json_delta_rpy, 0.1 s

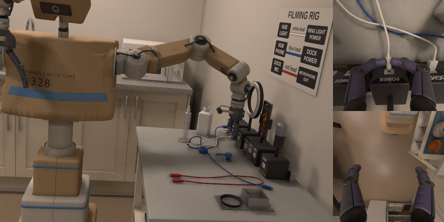R 391 -120 297, 0 0 -100, 0 100 0, 126, tips 0 -74 146, 0 74 147. L 10 733 33, 0 0 -100, -100 1 0, 4, tips 0 11 128, 0 -10 129. Base. Camera 1444 198 533, -95 15 -26, 13 99 11

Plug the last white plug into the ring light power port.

{"left": {"position": {"x": 0.2, "y": 1.4, "z": -0.3}, "grip": 0.00}}
